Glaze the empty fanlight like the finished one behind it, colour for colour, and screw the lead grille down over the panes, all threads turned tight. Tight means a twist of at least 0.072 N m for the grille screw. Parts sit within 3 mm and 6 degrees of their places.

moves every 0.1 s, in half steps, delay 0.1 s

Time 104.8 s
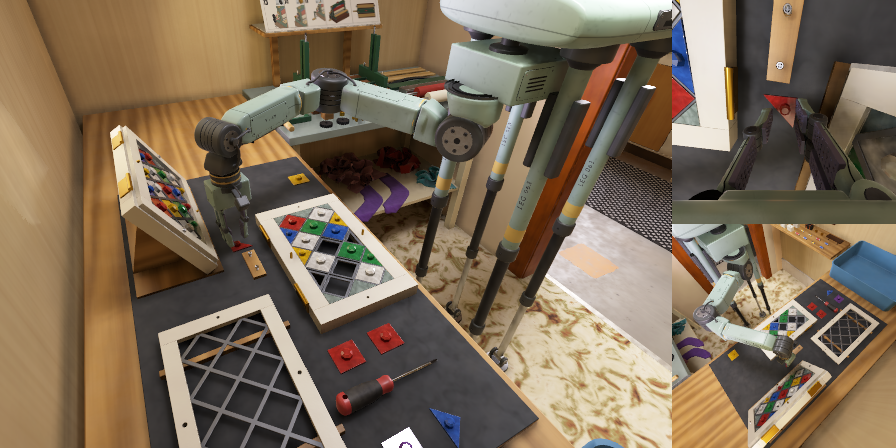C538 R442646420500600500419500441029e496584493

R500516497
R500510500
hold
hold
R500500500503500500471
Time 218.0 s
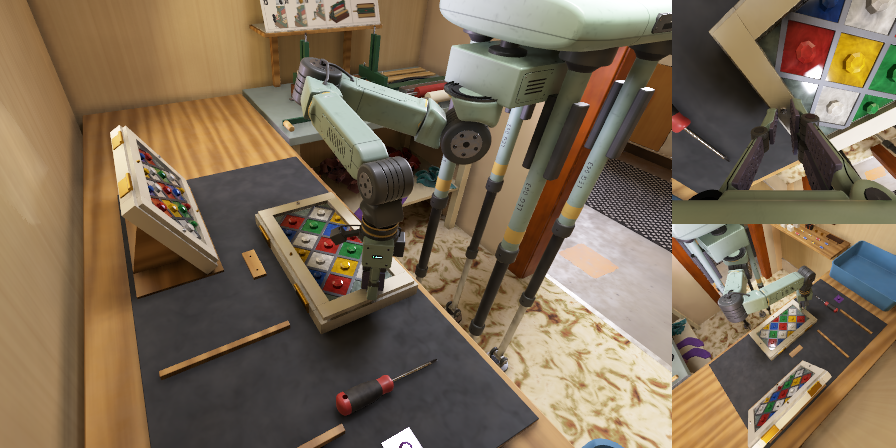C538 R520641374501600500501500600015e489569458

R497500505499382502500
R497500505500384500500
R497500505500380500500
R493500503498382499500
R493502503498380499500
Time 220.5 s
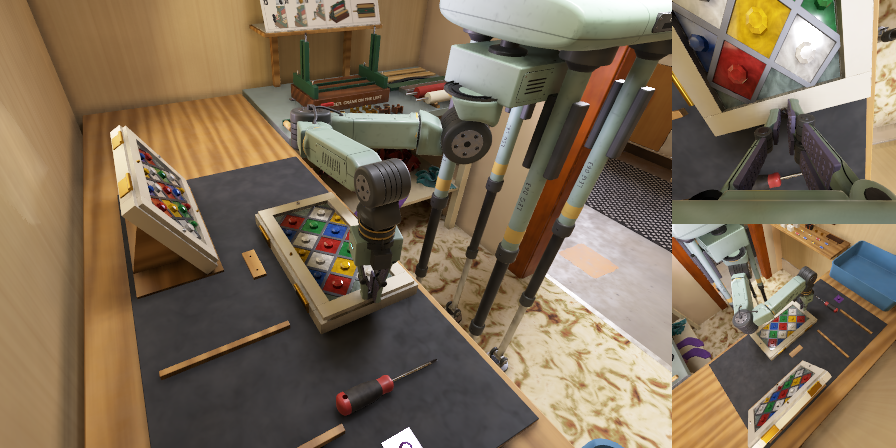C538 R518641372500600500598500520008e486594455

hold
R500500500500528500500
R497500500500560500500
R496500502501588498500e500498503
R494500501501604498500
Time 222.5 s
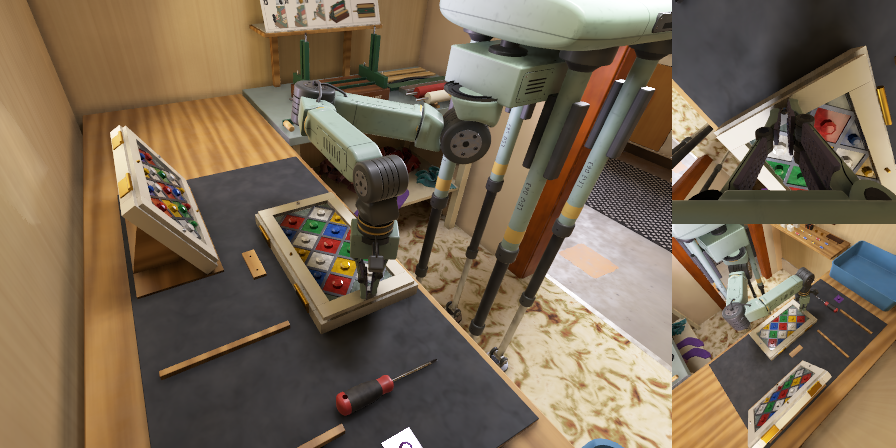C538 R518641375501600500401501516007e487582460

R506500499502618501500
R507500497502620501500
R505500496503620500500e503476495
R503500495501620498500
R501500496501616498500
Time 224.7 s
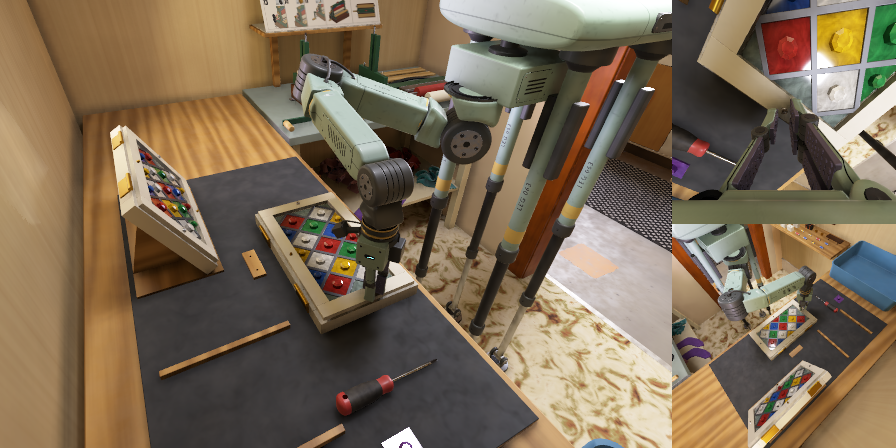C538 R519641373500600500532500595015e490568458

R500502507500382500500
R498500506500380500500
R497500505500384500500
R495500504500384500500
R493500503500382500500e495530504
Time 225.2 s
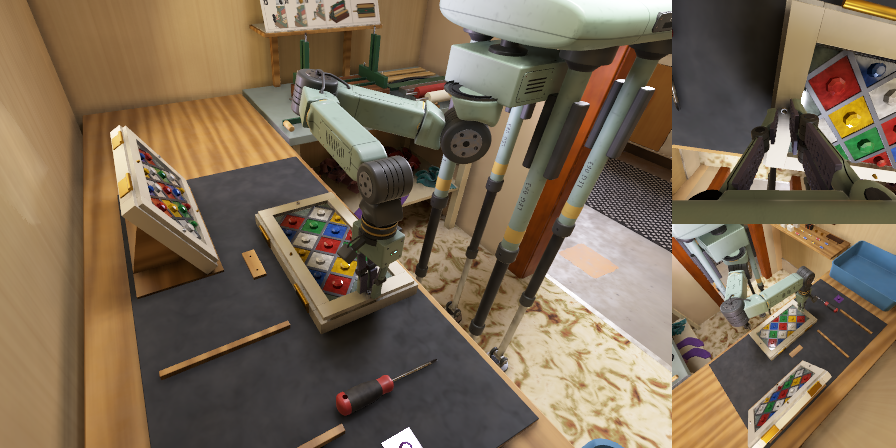C538 R519641375500600500431500572015e488576459

R493500503500382500500
R494500501500384500500
R494500498500382500500
R494500498500382500500
R495500497500380500500
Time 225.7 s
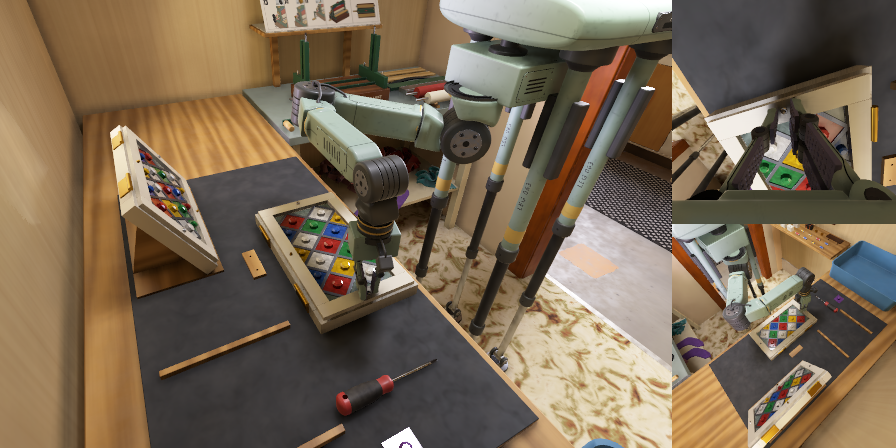C538 R517641375500600500404500473015e487583460

R495500497502382501500e496522495
R496500495500380500500
R497502493500384500500
R500500493500384500500
R502500494500384500500
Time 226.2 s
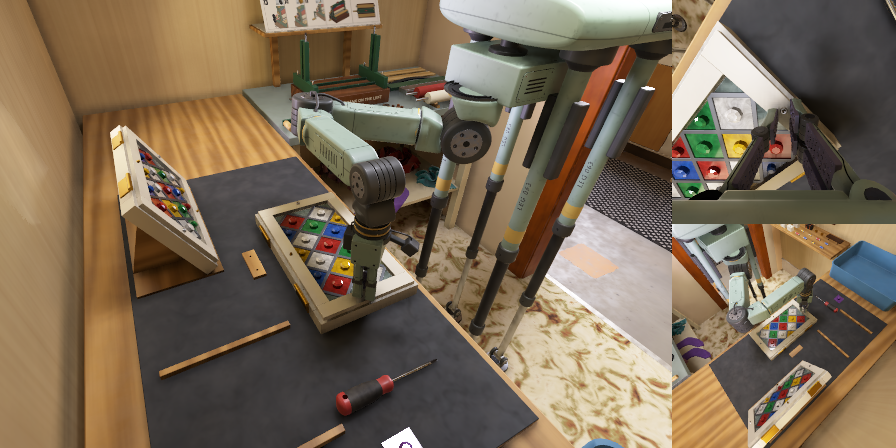C538 R516641374500600500481500402015e486588459

R502500494500382500500
R502500494500380500500
R503500495500380500500e499520492
R505500496500380500500
R507500497500384500500
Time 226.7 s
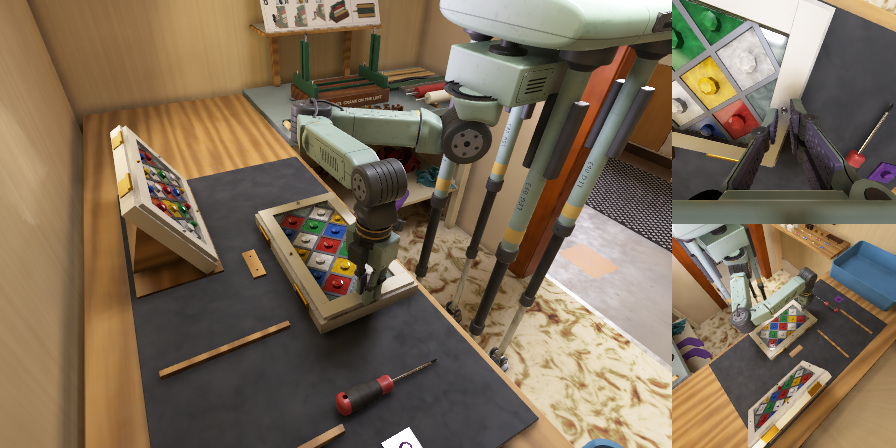C538 R517641372500600500577500437015e486592456

R507500497500398500500
R506500499500412500485
R503500500500444500500
R502500501500470500500
R500500500500488500500
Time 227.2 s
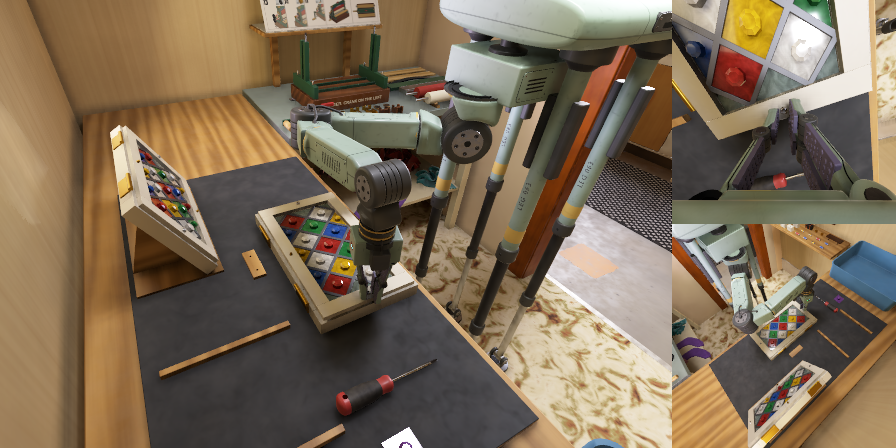C538 R518641372500600500599500516009e486594455

hold
hold
hold
hold
R497500500500528500500
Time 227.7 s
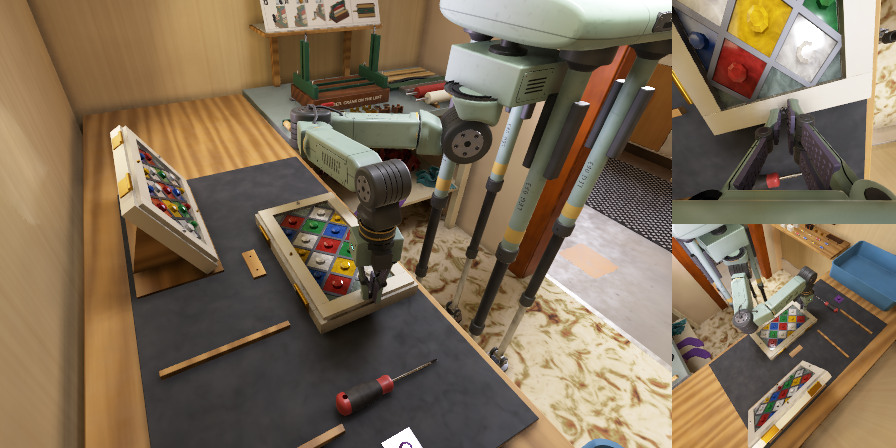C538 R518641372500600500598500521007e486594455

R496500502500560500500
R493500503500586500500
R492500504500604500500e501496506
R494500505502612501500
R494500505502618501500
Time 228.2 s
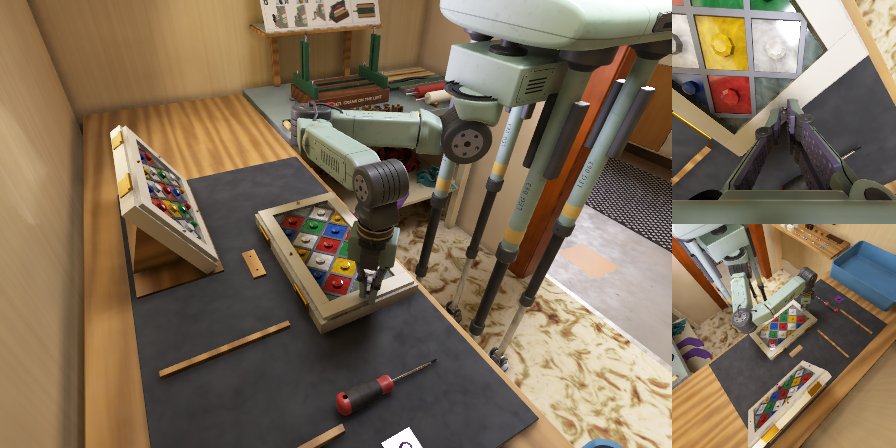C538 R517641372500600500593500464007e486593456

R495500507502620501500
R497500508500620500500
R499500509500620500500
R499500509502620501500e500488510
R501500508502620501500e501488506
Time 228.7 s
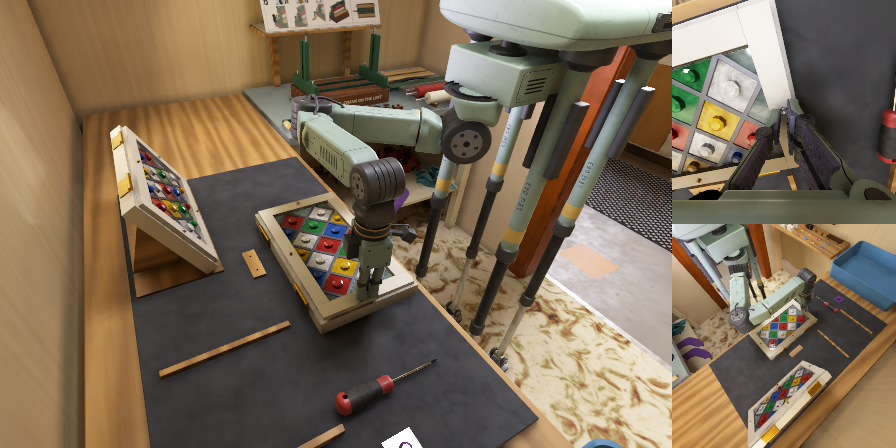C538 R516641373500600500512500401007e486589458

R501500508500620500500
R503500507500620500500
R505500506500618500500
R505500503500620500500
R505500503500618500500
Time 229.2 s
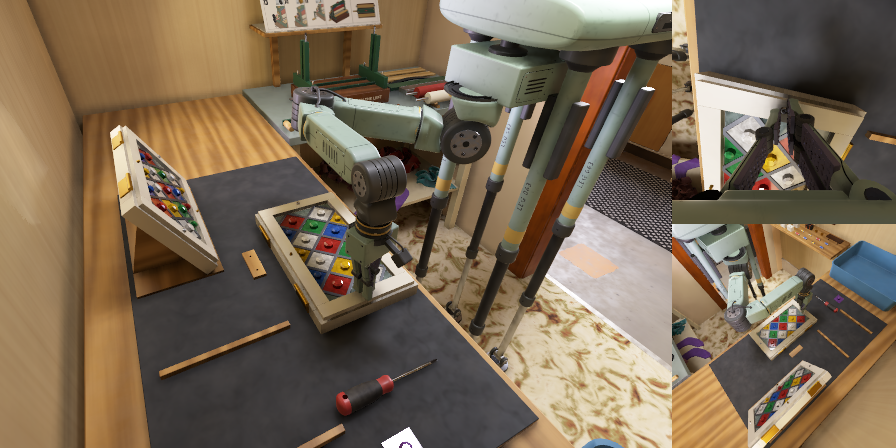C538 R517641375500600499417499444007e487584460

R506500502501618498500e503482495
R506500499501618498500
R506500499500616500500
R504500498500618500500
R502500497500620500500e505478493
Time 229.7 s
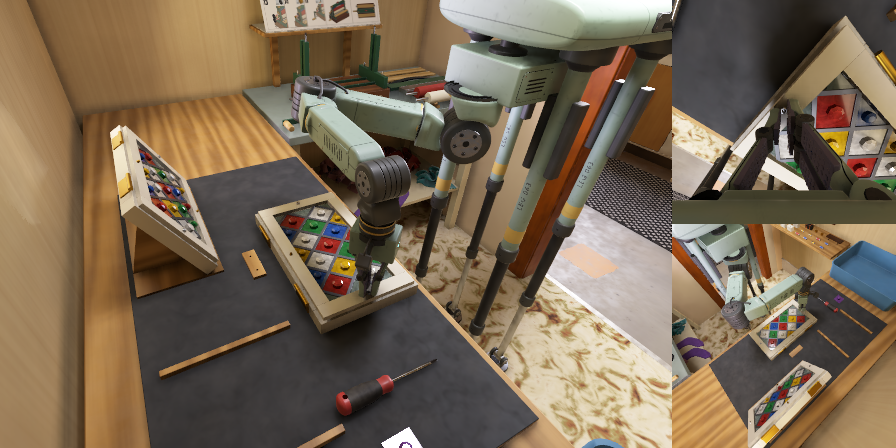C538 R519641375500600500412500547007e487578460

R503500495502620501500
R501500496502620501500
R499500494500618500500
R496500495500620500500
R496500495500618500500e507474497
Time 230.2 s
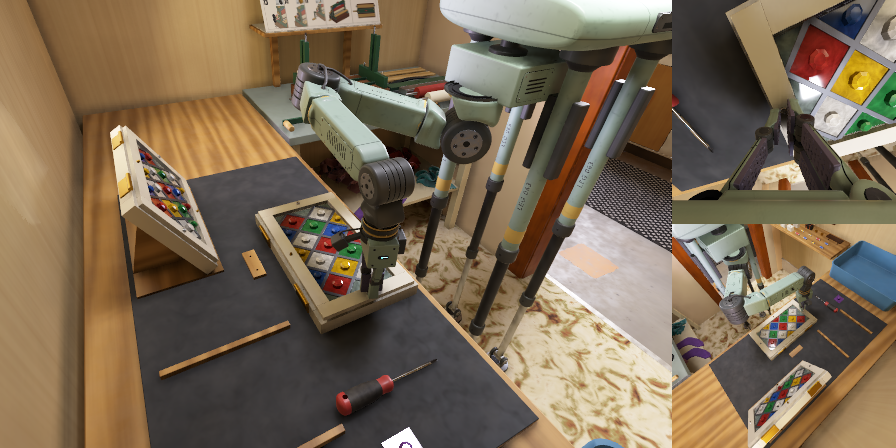C538 R520641374500600500501500600007e489571458

R495500497500604500500
R496500499502584501510
R496500499502556501507
R497498500500528500500
R498498503500510500500
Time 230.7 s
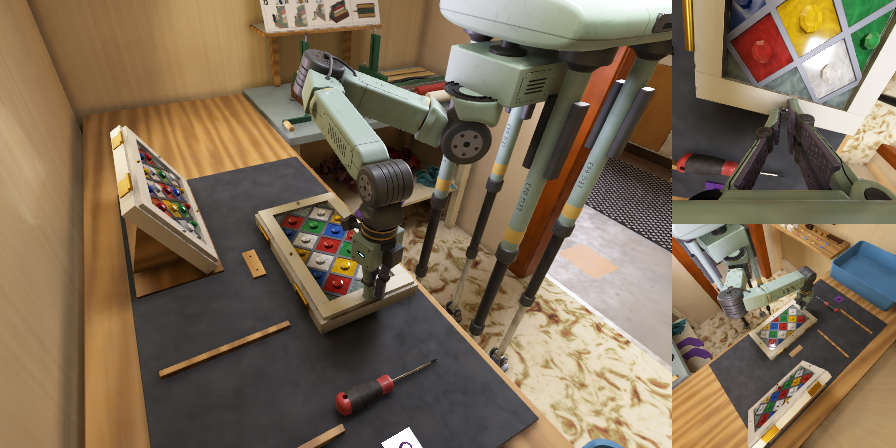C538 R519641372500600500575500566007e491565457

hold
R500500500
hold
hold
hold
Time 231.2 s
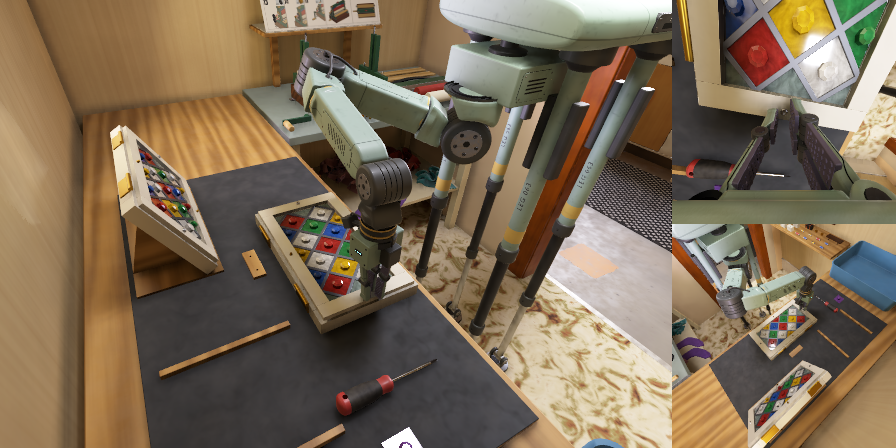C538 R519641373500600500578500562014e491565457

R503500500500472500500
R504502501500442500500
R505502503500416500500
R504500505500396500500e490532503
R501500506500386500500
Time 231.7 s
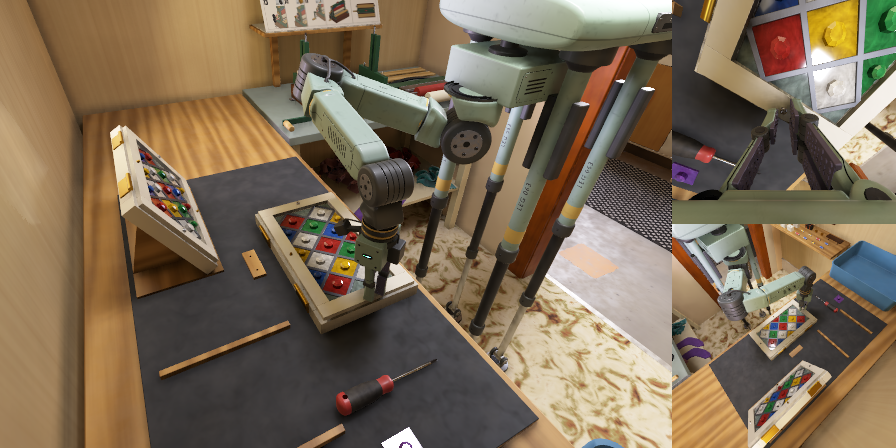C538 R519641373500600500541500591015e490567457

R501500506500382500500
R498500506500382500500
R498500506500382500500
R497500505500384500500e494532505
R495500504500382500500
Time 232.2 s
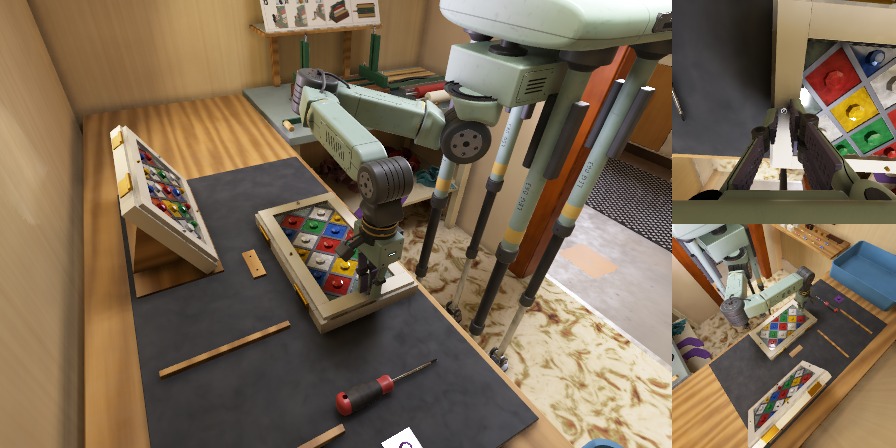C538 R519641375500600500439500579014e488575459

R493500503500382500500
R493500503500382500500
R494500501500384500500
R493500500500382500500
R494500498500382500500
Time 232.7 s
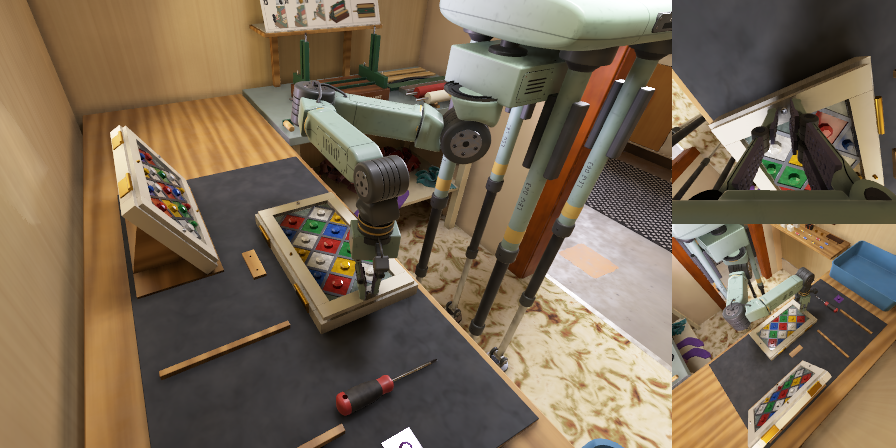C538 R518641375500600500401500483014e487582460

R495500497500380500500e497526493
R496500495500380500500
R496502495500382500500
R497500493500380500500
R500500493500382500500
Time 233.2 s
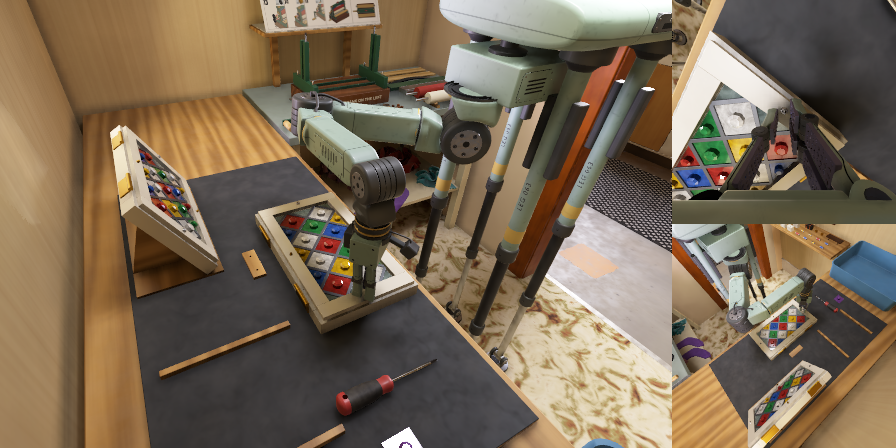C538 R516641374500600500469500405014e486588459

R502500494500382500500
R502500494500384500500
R502500494500382500500
R503500495500382500500e499518492
R505500496500382500500
